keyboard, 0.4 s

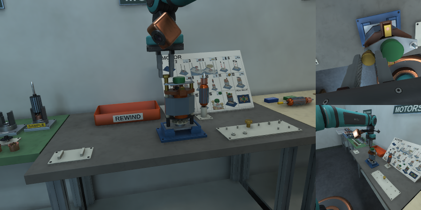R 22 92 684, 0 100 0, 98 0 20, 24. Base. Camera 313, -2 28 96, 100 6 0

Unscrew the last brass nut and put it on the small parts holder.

> r1 e47 z9
